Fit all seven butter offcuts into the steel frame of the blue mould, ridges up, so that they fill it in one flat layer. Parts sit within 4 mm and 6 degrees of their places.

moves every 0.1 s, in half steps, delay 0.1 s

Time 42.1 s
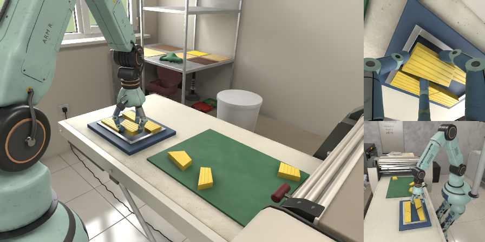C527 R459606459500600501425499566056t500464646i531518646m469518646e441478404

R500518500
R500516500
R500512500
R500508500
R498504496
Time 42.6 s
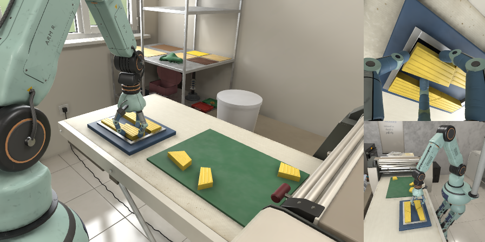C527 R459610459500600502426499567056t500464646i531518646m469518646e442480406

R496500494
R494498494
R494500494
hold
hold
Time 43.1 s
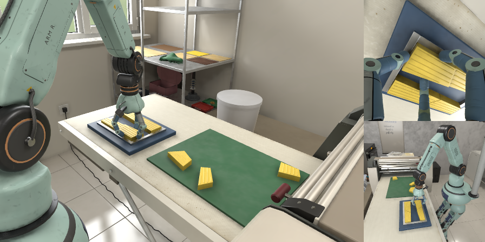C527 R458610458500600502426499567056t500464646i531517646m469518646e442480406

hold
R500498500t500501500i498499500m502499500
R500496500t500499500i499500500m500500501
R500490500t500498500i502501500m498501500
R500484498t500496500i504502500m497502500
R507478492500502498500t500495500m496502499
